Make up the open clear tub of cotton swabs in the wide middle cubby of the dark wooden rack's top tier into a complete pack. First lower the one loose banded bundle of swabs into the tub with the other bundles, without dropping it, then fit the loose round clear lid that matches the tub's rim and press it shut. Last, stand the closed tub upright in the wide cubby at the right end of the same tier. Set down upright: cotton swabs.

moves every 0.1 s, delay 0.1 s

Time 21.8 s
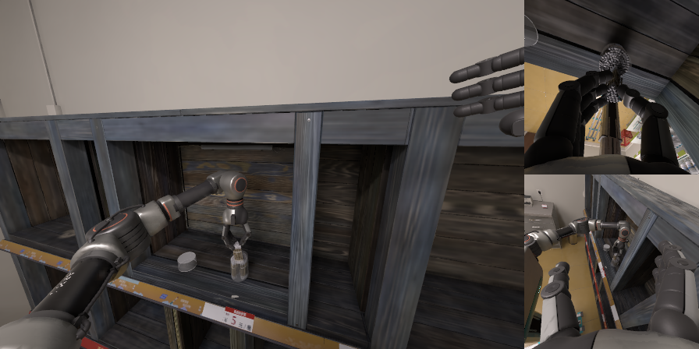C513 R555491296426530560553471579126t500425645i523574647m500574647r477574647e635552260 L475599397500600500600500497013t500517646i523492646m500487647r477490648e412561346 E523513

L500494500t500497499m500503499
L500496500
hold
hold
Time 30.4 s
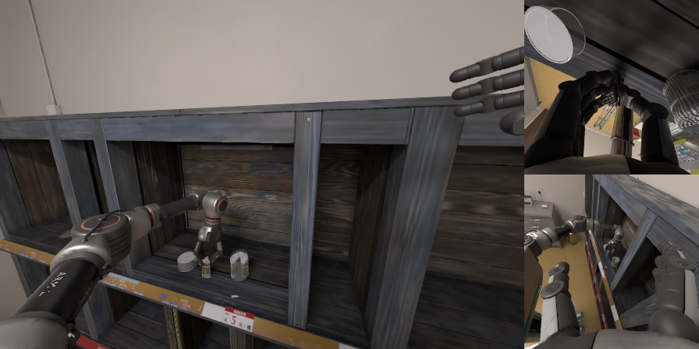C513 R555491296426530560553471579126t500425645i523574647m500574647r477574647e635552260 L443622402482597487598518504015t500518645i523491646m500485647r477489647e404561344 E523513

Lt500506500i500492501m500494500r500492500
Lt500510500i500486501m500489500r500485500
Lt500510499i500485500m500489499r500485499
Lt500506499i500489500r500490499
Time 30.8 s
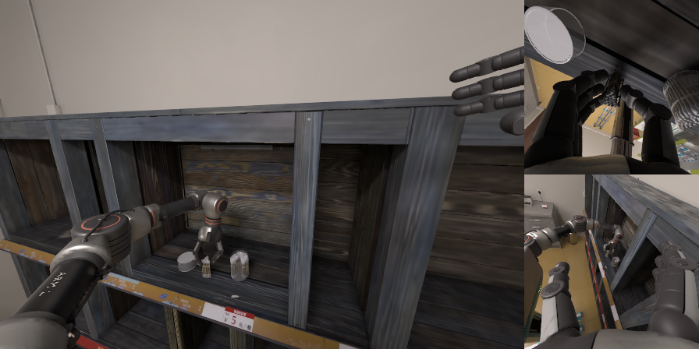C513 R555491296426530560553471579126t500425645i523574647m500574647r477574647e635552260 L443622402482598487598518504030t500525645i523481647m500478647r477479647e404561344 E523513

Lm500496500
Lt500501500i500497500
hold
L500499500500500499500
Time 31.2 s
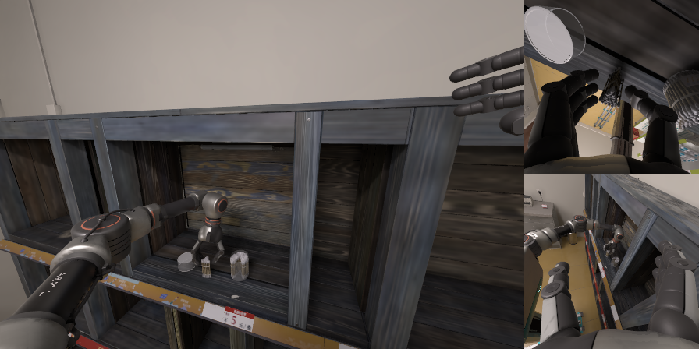C513 R555491296426530560553471579126t500425645i523574647m500574647r477574647e635552260 L443622402482598487598518504040t500529645i523473646m500472647r477472646e404561343 E523513

L499498500501500497500
L499497500501500496500
L499497500501500496500
L499497500501501496500
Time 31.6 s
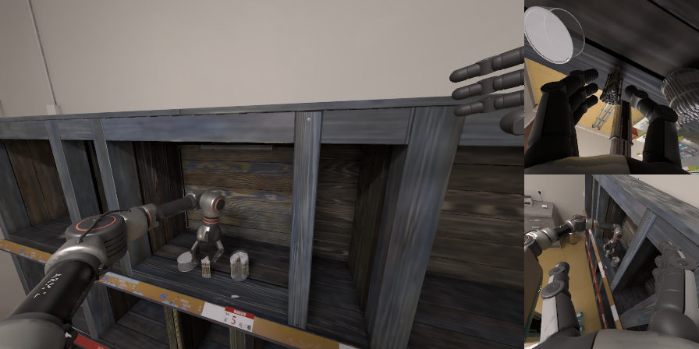C513 R555491296426530560553471579126t500425645i523574647m500574647r477574647e635552260 L443621402487598488599513504040t500530645i523472646m500472647r477472646e402561342 E523513

L500498500501501495500
L500498500501500495500
L499498501501500496500
L499497501501500496500
